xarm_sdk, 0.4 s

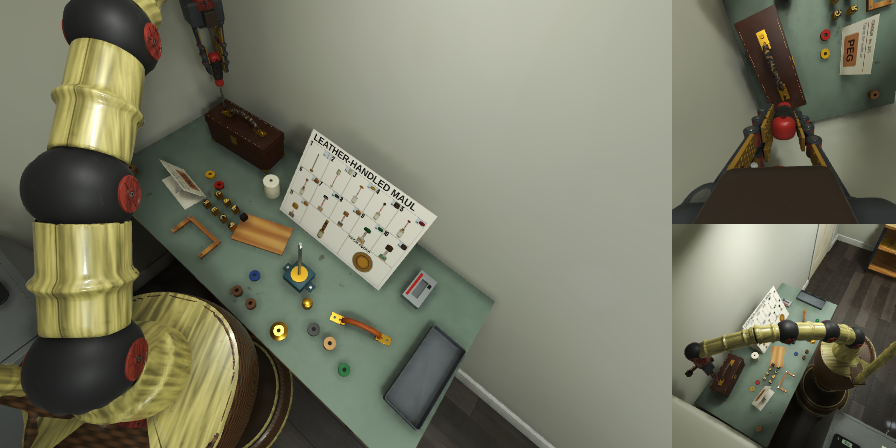R 831 181 298, 0 1 -100, -77 64 1, 31. Base. Camera 54 -276 886, 50 0 -87, 20 -97 12
arm.set_servo_cartesian([830.6, 181.2, 298.0, 179.7, 0.3, -129.9])
arm.set_gripper_position(198)
base.move(0.0, 0.0, 0.0)

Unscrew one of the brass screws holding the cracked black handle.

arm.set_servo_cartesian([830.3, 183.8, 296.2, 180.1, 0.4, -75.6])
arm.set_gripper_position(139)
